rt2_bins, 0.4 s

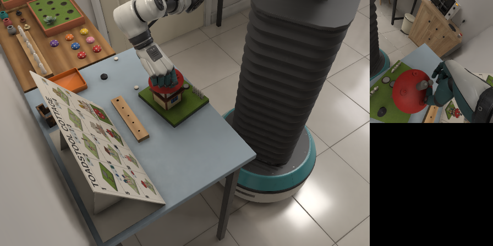R 448 -290 937, 0 0 -100, 33 95 0, 18, tips 17 23 106, 17 67 108, 7 44 73, -10 41 64, -22 40 58. Base. Camera 1043 107 1684, -52 -29 -80, -46 89 -2

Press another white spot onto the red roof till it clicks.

0 113 71 134 128 129 123 218 129 132 128 128 128 128 128 128 129 128 127 130 128 128 128 128 128 128
